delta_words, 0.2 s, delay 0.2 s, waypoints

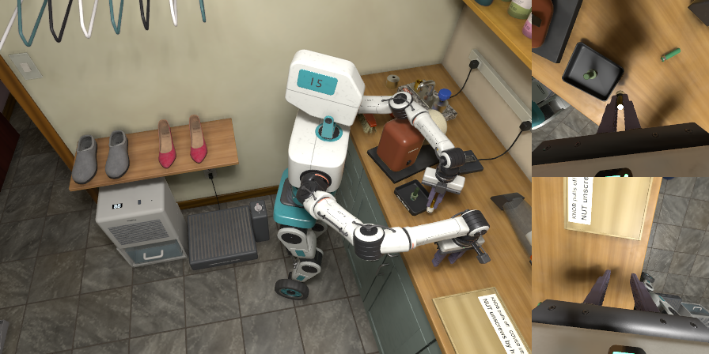R 547 1202 521, 0 100 0, -99 0 -17, 47. L 578 1216 758, 4 100 -5, 89 -6 -45, 13. Base. Camera 1310, -4 80 60, 100 5 0

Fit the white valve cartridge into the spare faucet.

R right 0 cw 1 L right 20 up 70 away 70 ccw 17 tipleft 1 close 13 B500500500
